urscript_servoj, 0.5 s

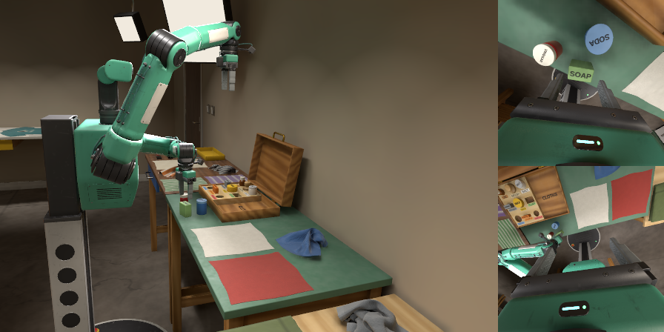R joints 156 9 -125 70 -25 102 -134, 499 -43 606, 0 0 -100, 0 -100 0, 110. L joints 68 49 -76 140 78 -99 111, 358 173 104, -1 0 -100, 38 -93 0, 68. Torso joints 649. Base. Camera 150 -1482 648, 29 93 -24, 96 -29 3
servoj([2.7273, 0.1593, -2.1764, 1.2133, -0.4383, 1.7850, -2.3362]) # right
rq_move(0) # right
servoj([1.1802, 0.8475, -1.3239, 2.4521, 1.3693, -1.7345, 1.9416]) # left
rq_move(96) # left
set_torso([0.649])
set_base([0.000, 0.000, 0.0000])

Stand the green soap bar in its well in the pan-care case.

servoj([1.1386, 0.8552, -1.3542, 2.4412, 1.3032, -1.7079, 1.9219]) # left
set_base([0.000, 0.000, -0.0002])
